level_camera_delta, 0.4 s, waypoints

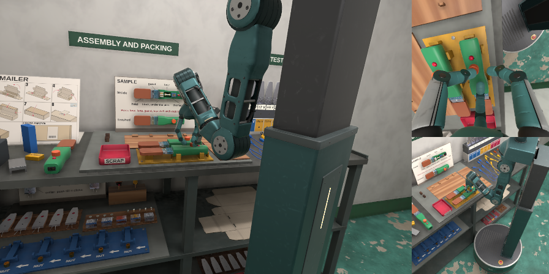R -35 271 896, 2 100 3, -37 3 -93, 26, tips 0 -17 149, 20 12 152, -20 12 152. Base. Camera 357, 2 27 96, 100 -8 0

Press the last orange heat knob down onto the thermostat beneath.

R498487494496500500509t500487508i500500500m500500500 B500500500
